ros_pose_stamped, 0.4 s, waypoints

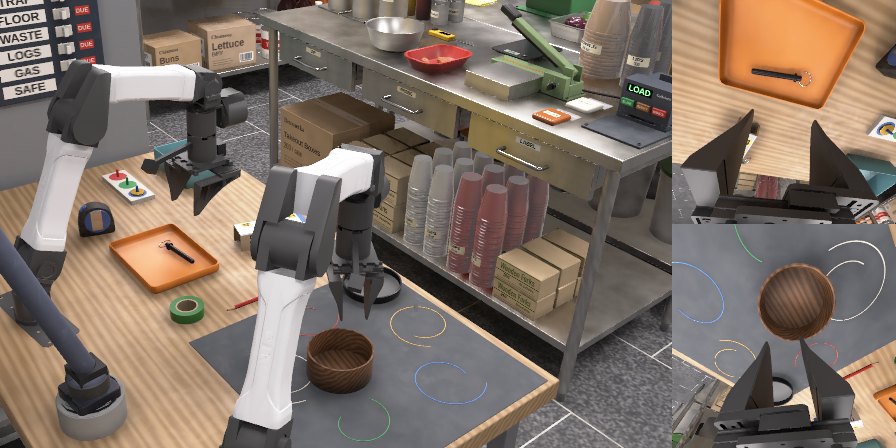R 380 -183 963, -2 -1 -100, -79 61 1, 39. L 397 297 969, -1 3 -100, 3 100 3, 75. Camera -391 -854 1715, 63 59 -50, 70 -72 3
right_pose: {position: {x: 0.3804, y: -0.1830, z: 0.9628}, orientation: {x: 0.441, y: -0.898, z: -0.003, w: 0.012}}
right_gripper: {position: 0.0390}
left_pose: {position: {x: 0.3967, y: 0.2972, z: 0.9695}, orientation: {x: -0.016, y: -1.000, z: -0.017, w: 0.006}}
left_gripper: {position: 0.0750}

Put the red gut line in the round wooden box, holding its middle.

right_pose: {position: {x: 0.3729, y: -0.1298, z: 0.9483}, orientation: {x: 0.638, y: -0.770, z: -0.016, w: -0.008}}
right_gripper: {position: 0.0240}
